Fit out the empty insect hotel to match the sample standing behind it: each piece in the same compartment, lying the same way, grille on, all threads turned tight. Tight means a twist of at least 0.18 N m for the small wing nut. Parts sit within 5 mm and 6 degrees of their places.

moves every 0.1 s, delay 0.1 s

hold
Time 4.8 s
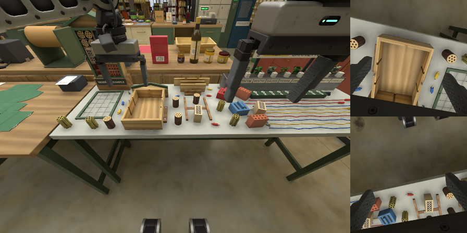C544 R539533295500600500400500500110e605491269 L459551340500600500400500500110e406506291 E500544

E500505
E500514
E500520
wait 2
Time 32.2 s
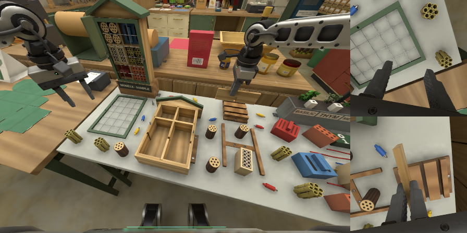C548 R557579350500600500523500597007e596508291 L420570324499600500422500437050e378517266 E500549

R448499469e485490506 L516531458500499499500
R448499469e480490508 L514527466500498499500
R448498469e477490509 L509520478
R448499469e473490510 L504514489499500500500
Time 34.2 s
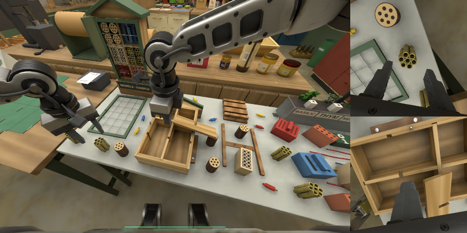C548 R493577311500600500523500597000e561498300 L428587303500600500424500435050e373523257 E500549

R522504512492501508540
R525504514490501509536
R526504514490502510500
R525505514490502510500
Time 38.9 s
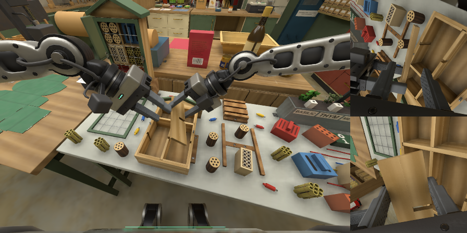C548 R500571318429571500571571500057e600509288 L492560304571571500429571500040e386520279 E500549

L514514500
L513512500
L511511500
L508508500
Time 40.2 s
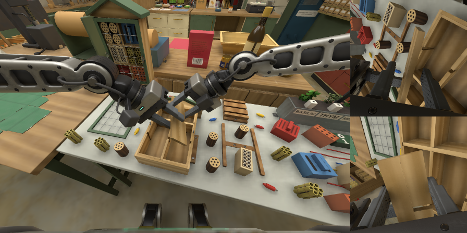C548 R500571318429571500571571500057e600509288 L500569304571571500429571500025e392521286 E500549

hold
hold
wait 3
R500500500500500500523
hold
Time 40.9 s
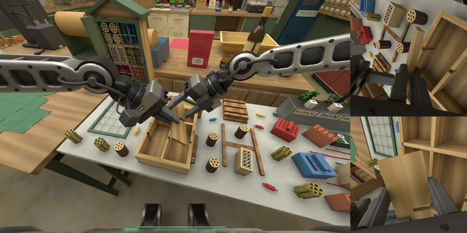C548 R500571318429571500571571500062e600509288 L500569304571571500429571500007e392521286 E500549

hold
hold
R503498500
R508493500
R514486500
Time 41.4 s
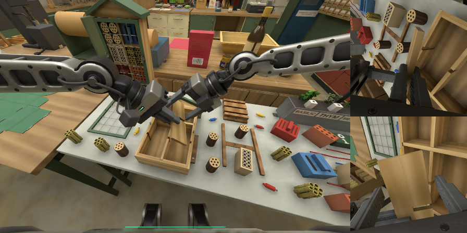C548 R500571318429571500571571500080e601509288 L500569304571571500429571500007e392521286 E500549

R520480500
R520479500
R516483500
R510490500
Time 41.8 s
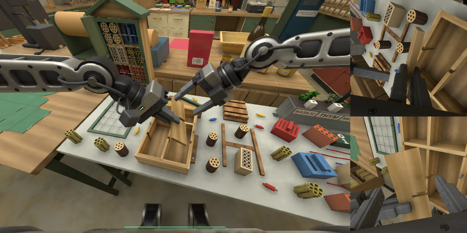C548 R508564318429571501571571500080e607509281 L500569304571571500429571500007e392521286 E500549

R505496500
R501499500
hold
hold
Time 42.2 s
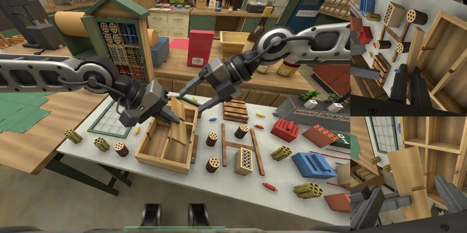C548 R511561318429571500571571500080e609509279 L500569304571571500429571500007e392521286 E500549

R505502500 L500502501500497502500
R511505500500500498470 L501504502500492505500
R521510501500501493500 L501506502499485509500
R530513501500502488500 L499505503498478512500
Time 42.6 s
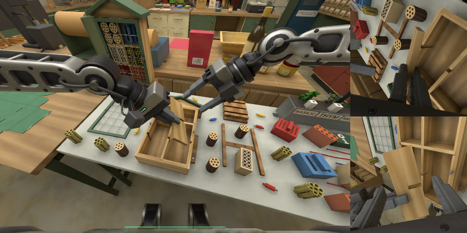C548 R514562318431572500572569500056e610509278 L500570305567574506426567494007e393519287 E500549

R539516501499502485500 L498505503497475514500
R544519501499503482500 L498505503495474514500
R546520501499503481500 L498506503493474514500e533477514
R545519500499503481500e505500492 L497505502492473513500
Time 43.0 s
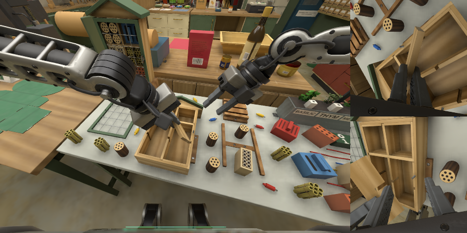C548 R531570318450586502586550496050e613507273 L500572306545587521422549462007e403509292 E500549

R544518500499503480500e506507495 L497505500491473513500
R544518501499503480500e505507496 L498506499490474512500
R546518501498502481500e504507497 L498506499489475510500
R546517501498502481500e505509497 L498505498488475509500
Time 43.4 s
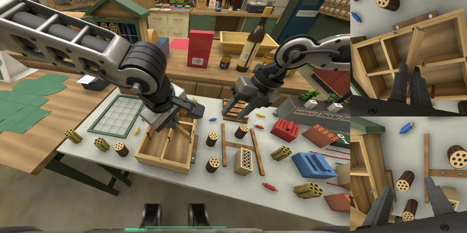C548 R550578318476597502597524492050e616509270 L498575306519596521437528428007e418502297 E500549

R542517500499502483500e504510498 L498505498487474508500
R534516500499502486500e503510499 L499506497487475507500
R522514500499502492500e502507499 L500508497489479505500
R511511500e501507500 L500510498492485503500
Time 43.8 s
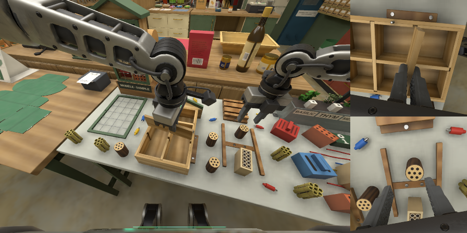C548 R567585318498600500599502489050e618513269 L498577305502600506466506406007e427501300 E500549

R504506500500500499500 L500511499495492501500
L500511499
L500507500
hold
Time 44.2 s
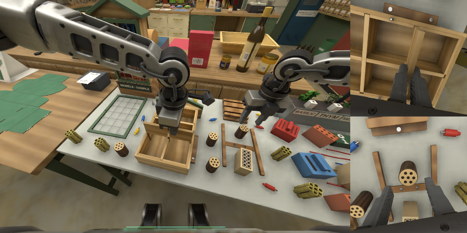C548 R569587318500600500599500488050e618515269 L498582305500600500477500403007e429504301 E500549

R500500500
hold
L500500500
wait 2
L499501500
L499502500500499500500
L499504500
L500506500
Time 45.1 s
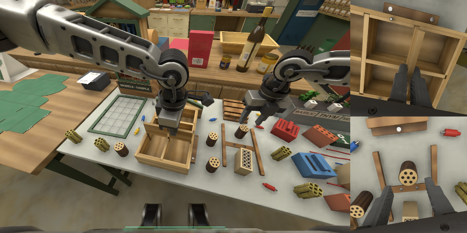C548 R569587318500600500599500488050e618515269 L498583305500600500477500403007e429505302 E500549

L500506500
L500506500
L500506500
L500506500
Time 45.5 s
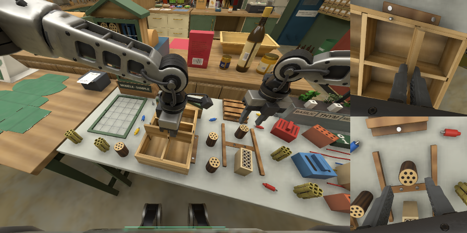C548 R569587318500600500599500488050e618515269 L498585305500600500477500403007e430506302 E500549

L500505500
L500505500
L500506500
L500506500
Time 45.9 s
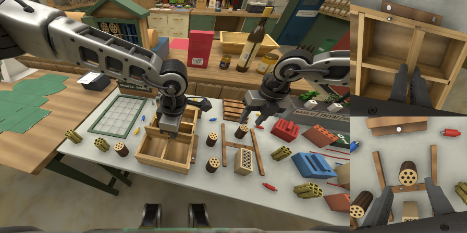C548 R569587318500600500599500488050e618515269 L498588305500600500477500403007e430508303 E500549

L500505500
L500505500
L500506500
L500506500
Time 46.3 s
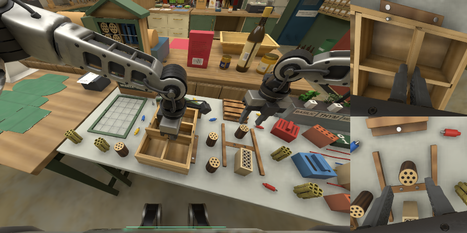C548 R569587318500600500599500488050e618515269 L498590305500600500477500403007e430509303 E500549

L500506500
L500506500
L500505500
hold
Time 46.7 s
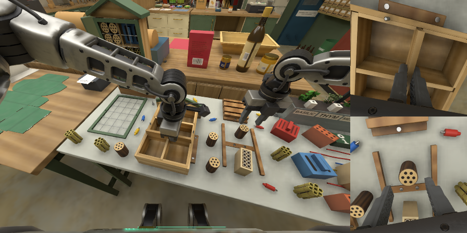C548 R569587318500600500599500488050e618515269 L498593305500600500477500403007e431510304 E500549

hold
L500500500
hold
R500501500 L500501500
R500505500 L500507500
R500511500 L500513500
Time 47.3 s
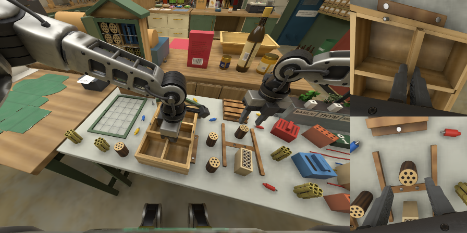C548 R569588318500600500599500488050e618515269 L498594305500600500477500403007e431511304 E500549

R500518501 L500513500
R500521501 L500510500
R500518500 L500505500
R499512500 L500502500
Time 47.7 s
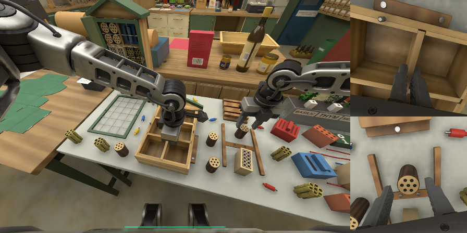C548 R569595319500600500599500488050e618517270 L498599305500600500477500403007e432514305 E500549

R500506500
hold
hold
R500500500500500500479 L499500500500500500513
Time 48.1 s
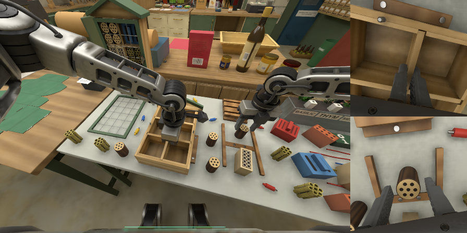C548 R569598319500600500599500488050e617519271 L498599305500600500477500403007e432514305 E500549

hold
hold
hold
R499500500500500500492
hold
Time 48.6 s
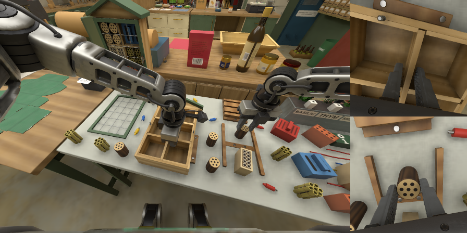C548 R569598319500600500599500488035e617519271 L497599305500600500477500403020e432514305 E500549

hold
hold
R500495500 L500494500
R500488500 L500486500
R500477500 L499475500
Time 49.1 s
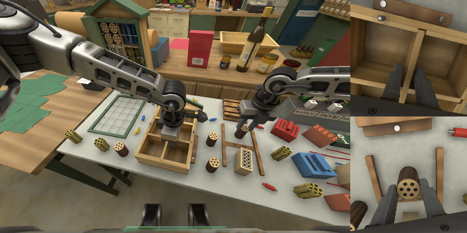C548 R568597319500600500599500488035e617518271 L497598305500600500477500403020e432513304 E500549

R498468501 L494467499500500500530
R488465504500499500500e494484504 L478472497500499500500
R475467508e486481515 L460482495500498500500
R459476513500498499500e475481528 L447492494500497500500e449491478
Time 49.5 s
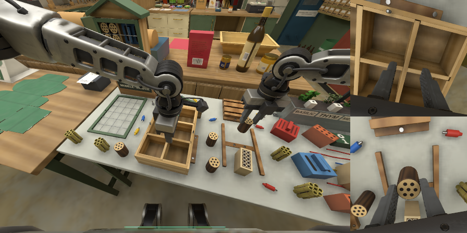C548 R566585319499600500599501489035e617514270 L493587304500600500478500403050e425507302 E500549

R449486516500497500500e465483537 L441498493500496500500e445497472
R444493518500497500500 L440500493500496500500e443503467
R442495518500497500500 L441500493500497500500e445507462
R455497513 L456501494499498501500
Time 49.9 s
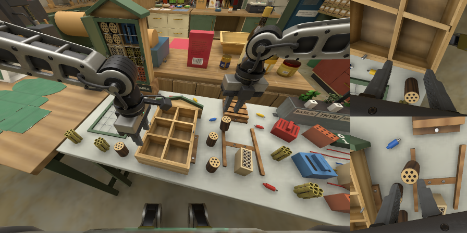C548 R546577326500600500600499492027e603506285 L469584301501600501483501401050e402505290 E500549

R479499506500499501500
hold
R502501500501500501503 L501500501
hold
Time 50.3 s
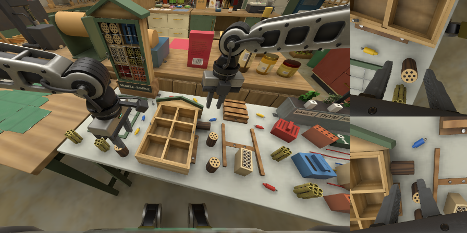C548 R534577329500600499600500494027e593505292 L458585300500600500485500401050e392508282 E500549

R500500500
hold
R500500500500500500518
R499503499500494500500
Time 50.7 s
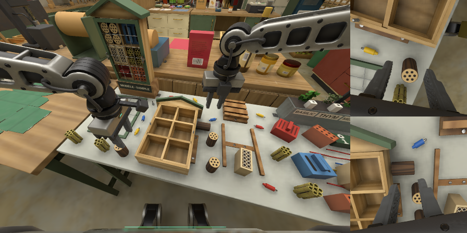C548 R535577329500600500600500494030e594505291 L458585300500600500485500401050e392508282 E500549

R499507499500486500500
R499511499500474500500
R498514499500463500500
R498516499500457500500
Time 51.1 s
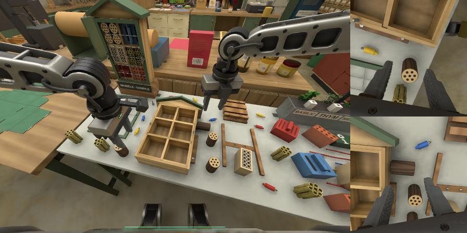C548 R534579329500600500599500516048e594508292 L458585300500600500485500401050e392508282 E500549

R499516499500456500500
R499515498500456500500e499508503
R498516498500456500500e498506503
R498518499500458500500
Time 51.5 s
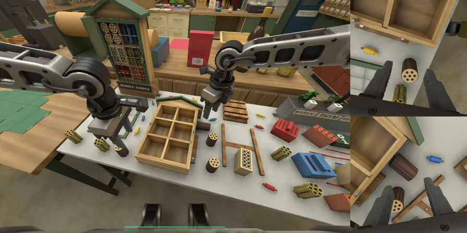C548 R534586328500600500569500572048e594512294 L458585300500600500485500401050e392508282 E500549

R499521499500463500500
R499525499500477500500
R499529499500491500500
R500529500
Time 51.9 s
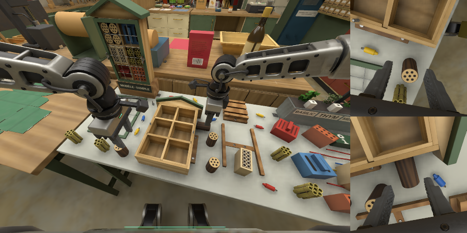C548 R533596328500600500525500597048e593517295 L458585300500600500485500401050e392508282 E500549

R500527500
R500521500
R500514500
R500507500
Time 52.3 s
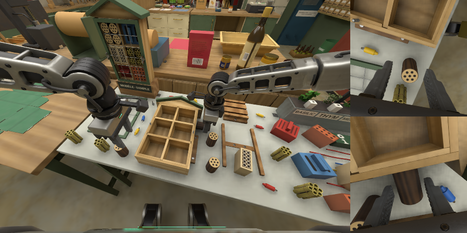C548 R533607328500600500523500597048e592523297 L458585300500600500485500401050e392508282 E500549

R500502500500500500480
hold
hold
hold
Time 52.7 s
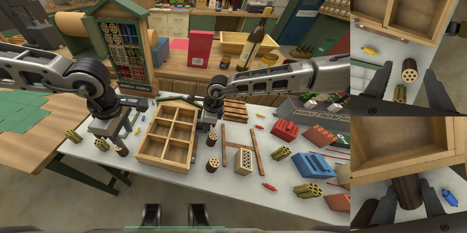C548 R533609328500600500523500597035e591524297 L458585300500600500485500401050e392508282 E500549

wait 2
R500493500500500500490 L500494500
R501486500 L501488500500500499500
R501475500 L506480503499501496500
R501467500501500502500 L512475508499501491500
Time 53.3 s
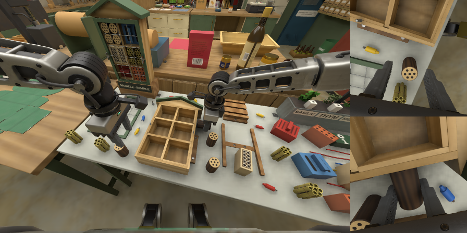C548 R533605328500600500523500597035e592523297 L458581300501600500484500401050e391507281 E500549

R499464500502500508500e516484487 L519477513498501486500
R495466500503500515500 L525482517497502483500
R489472499504500519500 L530486520496502482500
R484478498504500520500 L532489521497502481500
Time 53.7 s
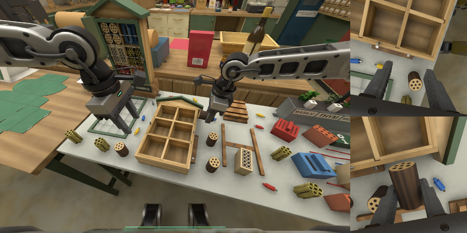C548 R532590328484599504523500597035e599517291 L467572306522597496482500402050e390507280 E500549

R480484497504500519500 L532490521497502481500
R476487496504500519500 L532489522496502481500e508511512
R473488496505500520500 L533488523496502481500e509512513
R472488496505500520500 L533488522497502481500e511514514
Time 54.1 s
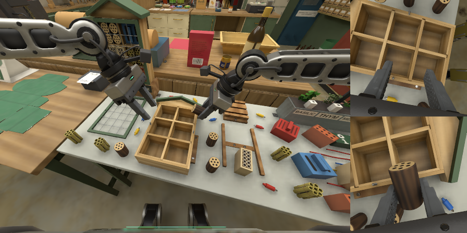C548 R522582326457590510523500597035e607520285 L482567316548587489479500402050e393512284 E500549

R470488495505500519500 L530489521497501483500
R471489494504500518500 L527490520497501486500
R477491495503500513500 L520493514498501490500
R486494497502500508500 L513496509499500494500
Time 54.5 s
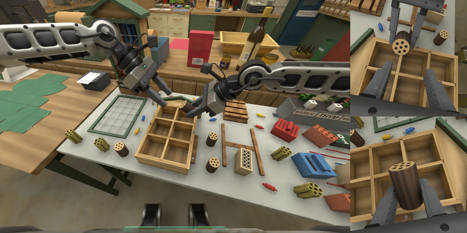C548 R510578324435574516523500597035e609525283 L494562325566573484477500403050e398518291 E500549

R493497498501500504500 L506497504
R498499499
L500500500500500500500
hold
hold
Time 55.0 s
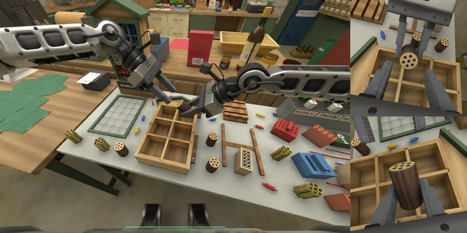C548 R507576323431570517523500597035e609527283 L496562326569571484477500403050e400520293 E500549

hold
L504504499
L508508497
L513513496
L515515496
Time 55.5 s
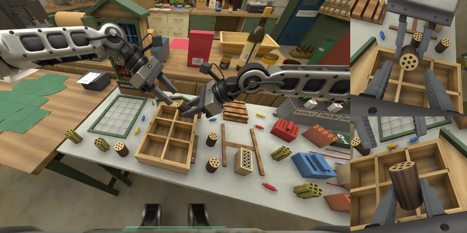C548 R507576323431571517523500597035e609526283 L498563326569571484477500403050e401521293 E500549

L513513496
L509509498
L504504499
L501501500
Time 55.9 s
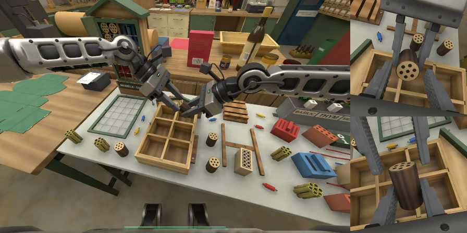C548 R507576323431571517523500597035e609526283 L503569324569571483476500403050e404523296 E500549

L500500500
L500500500500500500479
hold
hold
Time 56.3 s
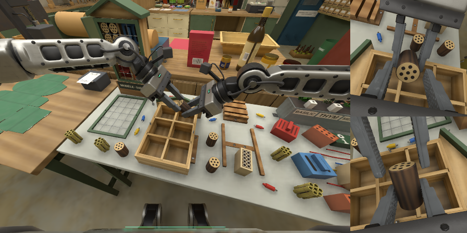C548 R507576323431571516523500597035e609526283 L504569324569571484477500403036e404523296 E500549

hold
L500500500500500500492
hold
hold
R500500501500500500517
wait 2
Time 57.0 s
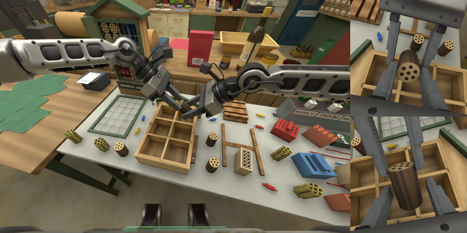C548 R507576324431571516523500597052e609527283 L504569324569571484477500403035e405523296 E500549

hold
R502498499
R506493498
R513487497
R518482495
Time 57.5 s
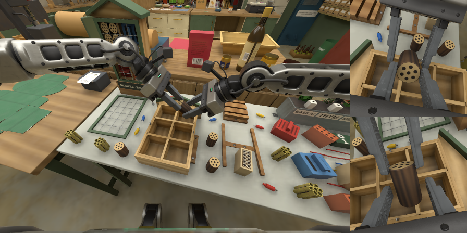C548 R509574323431571516523500597052e610526282 L504569324569571484477500403035e405523296 E500549

R519481496
R515485496
R509490498
hold
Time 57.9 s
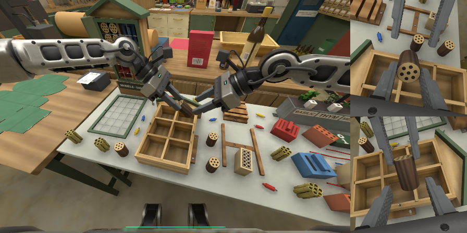C548 R516567321431570517523500597052e615525275 L504569324569571484477500403035e404523296 E500549

hold
hold
hold
R503504497500500499500 L499501505500500501500
R507508495499500497500e501496497 L497502510501500504500
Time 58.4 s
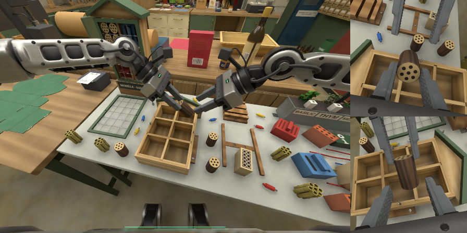C548 R517567321431571516523500597052e616524275 L504569324569571484477500403035e405523296 E500549

R511512493497501490500 L496503512502499510500
R513513492496501484500 L494504513504498517500
R514514491495501481500 L493504514505497521500
R515515491495501480500 L493504515505497522500e528472507
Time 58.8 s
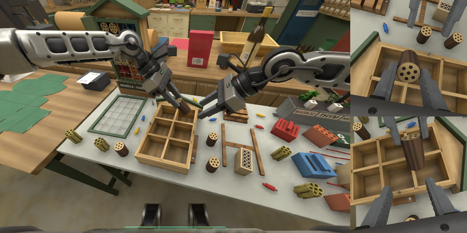C548 R521571318441580514524500597052e615521275 L502570329558580487478500402035e409518298 E500549

R516515491495501480500 L492504515504497521500e530474506
R516514491495501480500 L492504516504498521500
R516514491495501480500 L492504515504498521500
R516514491495501480500 L492505514504497521500
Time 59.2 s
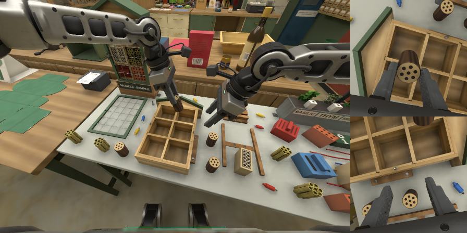C548 R527578314468594508526500597052e610517280 L499572336530595494482500402035e422508301 E500549

R515515491495501481500 L492507513504498519500
R514514491495501482500 L494510512503498515500
R510513493497500488500 L497512508502499509500
R506512496499500495500 L499512503
